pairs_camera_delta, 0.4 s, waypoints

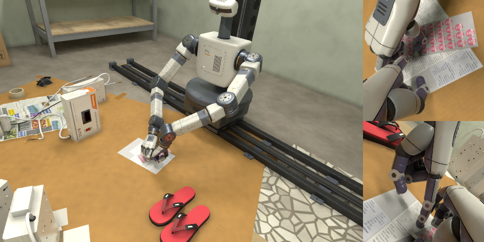R -177 220 1376, -13 96 25, -17 22 -96, 27, tips 16 17 106, 16 76 108, 7 43 74, -10 40 66, -21 39 60. L -85 231 1322, 32 88 35, 84 -9 -54, 0, tips 33 -78 95, 27 -143 97, 5 -40 64, -10 -38 59, -22 -38 55. Base. Camera 962, 7 -83 -55

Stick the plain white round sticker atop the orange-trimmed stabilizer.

R: position x=+0 y=+1 z=+1 grip=-1 thumb thumb_x=+0 thumb_y=-1 thumb_z=+0 index index_x=+0 index_y=+0 index_z=+0 middle middle_x=+0 middle_y=+0 middle_z=+0 ring ring_x=+0 ring_y=+0 ring_z=-1 little little_x=+1 little_y=+0 little_z=-1 | L: position x=+0 y=+6 z=+9 rotation rx=-0.1 ry=+0.0 rz=+0.1 grip=+1 thumb thumb_x=+0 thumb_y=+0 thumb_z=-1 index index_x=+0 index_y=+0 index_z=+0 middle middle_x=+0 middle_y=+1 middle_z=+0 ring ring_x=+0 ring_y=+0 ring_z=+0 little little_x=+0 little_y=+0 little_z=+0 | base forward=+0 left=+0 turn_left=+0.0
